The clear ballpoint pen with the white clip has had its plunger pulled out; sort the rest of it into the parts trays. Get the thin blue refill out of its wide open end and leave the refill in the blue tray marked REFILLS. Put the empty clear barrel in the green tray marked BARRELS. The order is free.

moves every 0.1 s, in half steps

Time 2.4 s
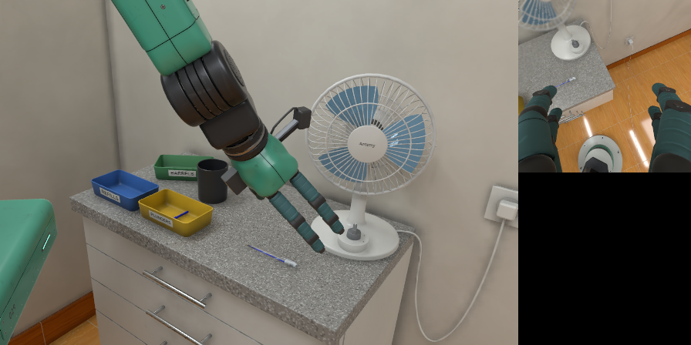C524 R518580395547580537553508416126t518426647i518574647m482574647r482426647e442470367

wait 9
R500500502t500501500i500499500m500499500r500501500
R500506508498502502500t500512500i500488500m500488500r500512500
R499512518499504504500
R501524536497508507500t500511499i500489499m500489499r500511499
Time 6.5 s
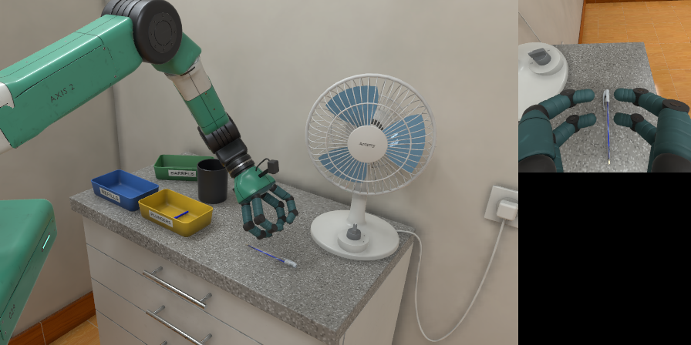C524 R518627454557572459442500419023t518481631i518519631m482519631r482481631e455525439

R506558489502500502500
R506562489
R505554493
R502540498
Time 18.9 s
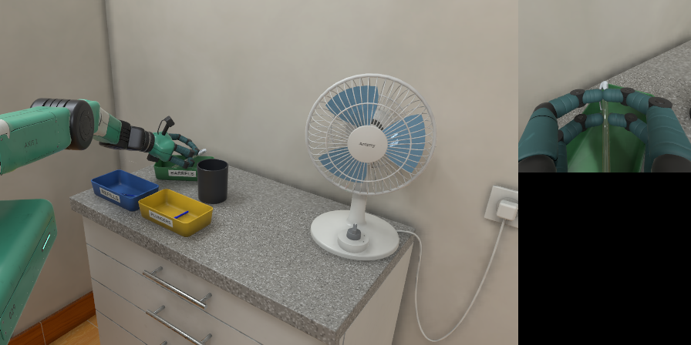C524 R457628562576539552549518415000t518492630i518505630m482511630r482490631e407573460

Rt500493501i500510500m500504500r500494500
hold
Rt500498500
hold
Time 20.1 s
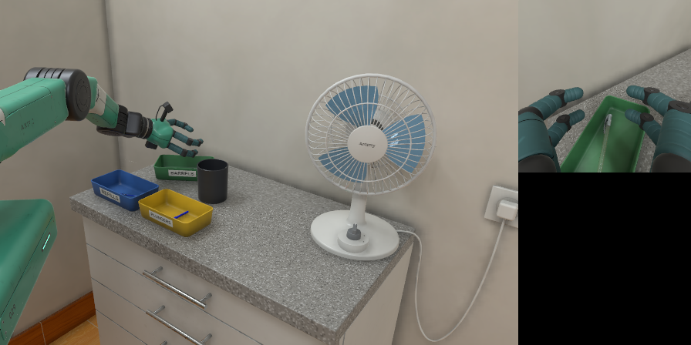C524 R457615561576539552549518415059t518463639i518538641m482538641r482461641e407555461

R491430465t500497502
R488440459
R487454454
R488470457
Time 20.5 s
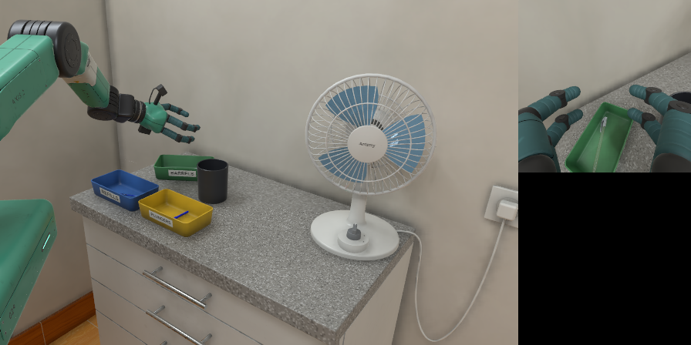C524 R455603554576539552549518415064t518461642i518541642m482541642r482460642e406535458

R492482467t500499500
R497492482
hold
R500500498
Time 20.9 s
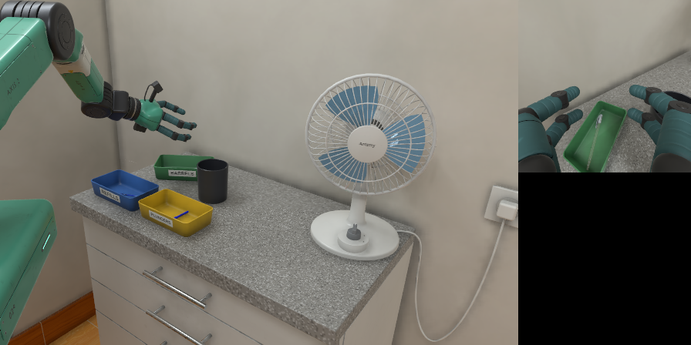C524 R453600548576539552549518415065t518460642i518541642m482541642r482460642e405528456

hold
R500500500
hold
hold
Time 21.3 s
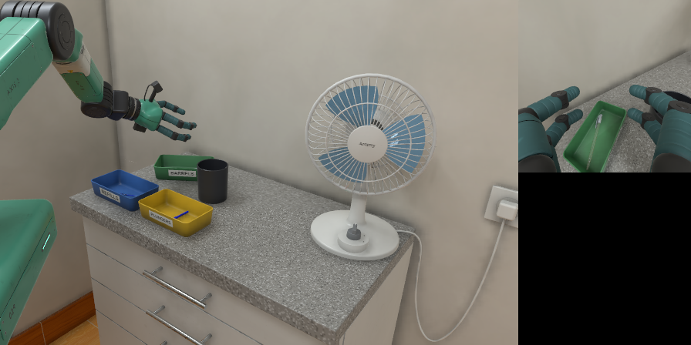C524 R453600548576539552549518415065t518460642i518541642m482541642r482460642e405528456

hold
hold
hold
hold
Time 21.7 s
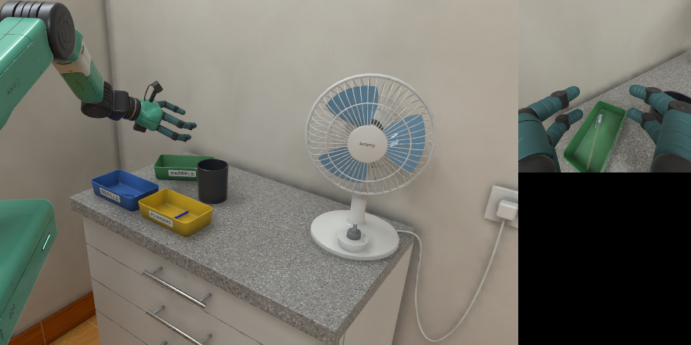C524 R453600548576539552549518415065t518460642i518541642m482541642r482460642e405528456

hold
hold
hold
hold
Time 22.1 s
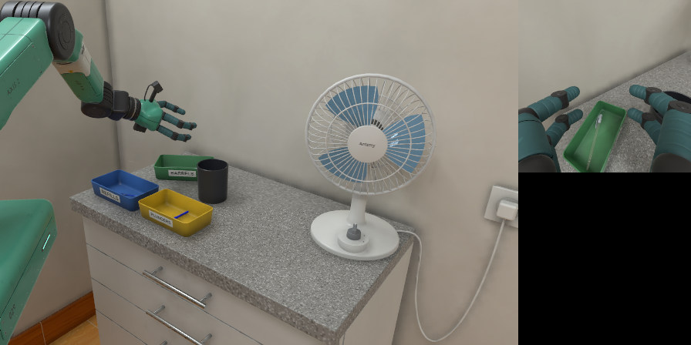C524 R453600548576539552549518415065t518460642i518541642m482541642r482460642e405528456

hold
hold
hold
hold
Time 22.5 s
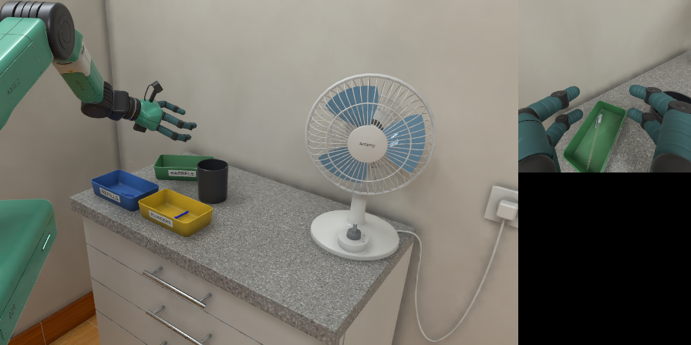C524 R453600548576539552549518415065t518460642i518541642m482541642r482460642e405528456

done
